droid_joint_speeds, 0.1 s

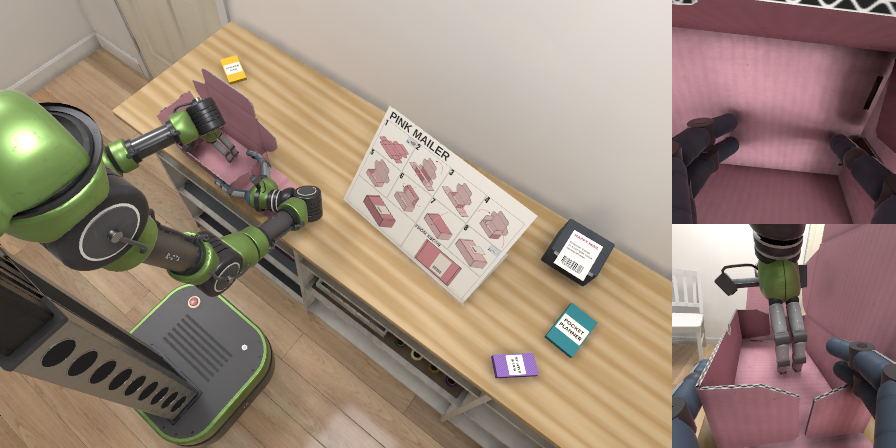R joints -3 10 57 69 -108 -38, 453 28 68, 21 98 -5, 95 -19 23, 100, tips 0 -70 146, 12 44 146, -12 51 146. L joints -20 1 93 -40 -97 -70, 484 151 20, 19 -2 -98, 0 100 -2, 80, tips 0 49 145, 12 -48 146, -12 -47 147. Torso joints 728. Base. Camera 57 -640 1117, 36 30 -88, 64 -77 0

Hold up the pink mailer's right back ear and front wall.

[0.00, 0.00, 0.00, 0.00, 0.00, 0.00, 0.21, 0.000, 0.000, 0.000, 0.000, 0.000, 0.000, 0.000, 0.000, 0.000, 0.00, 0.00, 0.00, 0.00, 0.00, 0.00, 0.38, 0.000, 0.000, 0.000, 0.000, 0.000, 0.000, 0.000, 0.000, 0.000, 0.000, 0.000, 0.000, 0.00]
